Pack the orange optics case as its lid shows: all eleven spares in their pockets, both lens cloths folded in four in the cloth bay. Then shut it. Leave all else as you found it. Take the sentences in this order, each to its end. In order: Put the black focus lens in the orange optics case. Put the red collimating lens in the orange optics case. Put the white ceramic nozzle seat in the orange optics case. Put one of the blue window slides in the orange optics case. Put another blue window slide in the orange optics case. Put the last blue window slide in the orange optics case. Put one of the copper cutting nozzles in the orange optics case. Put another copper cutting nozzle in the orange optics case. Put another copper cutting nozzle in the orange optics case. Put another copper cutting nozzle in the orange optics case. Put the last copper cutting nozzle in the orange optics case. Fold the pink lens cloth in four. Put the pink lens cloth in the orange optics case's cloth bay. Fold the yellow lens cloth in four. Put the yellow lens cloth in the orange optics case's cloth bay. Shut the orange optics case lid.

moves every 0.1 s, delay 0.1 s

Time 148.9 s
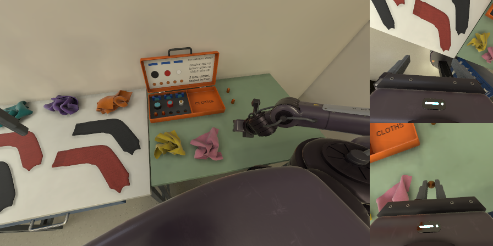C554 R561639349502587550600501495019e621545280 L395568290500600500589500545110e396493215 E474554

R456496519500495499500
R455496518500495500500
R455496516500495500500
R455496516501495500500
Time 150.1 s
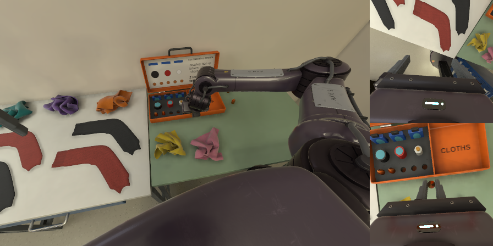C555 R506637372493587549599500515019e583557330 L395568290500600500589500545110e396493214 E474554

R462502515500496500497
R462503515500496500497
R464504515501497500497
R468507513501497500497e468502507
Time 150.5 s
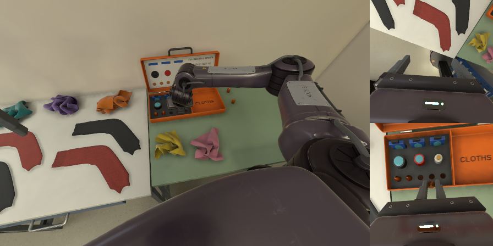C555 R489638379490587549598500520019e567560336 L395568290500600500589500545110e396493213 E474554

R480511508500498501497
R493514504500499501497
R500514500500500500497
R502512499500500500497
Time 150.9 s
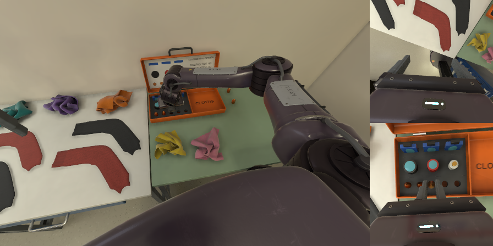C555 R479644383489587549597500522019e559561338 L395568290501600500589500545110e397493213 E474554

R502509500
R501507500501500501497
R500505499501500501497
R501504498500500500497
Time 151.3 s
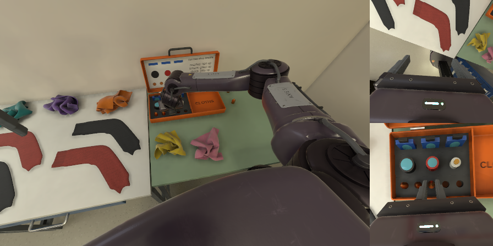C555 R479648384488586549597500522019e558564337 L395568290500600500589500545110e396493213 E474554

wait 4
R501499500
hold
R502499500
hold
